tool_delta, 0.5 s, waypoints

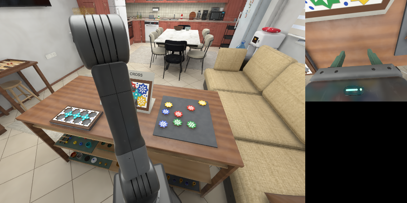R -151 553 532, -1 100 0, 97 1 -26, 71. Base. Camera 633, 0 64 77, 100 0 0

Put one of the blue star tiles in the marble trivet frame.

R523702520499500502500 B500500500
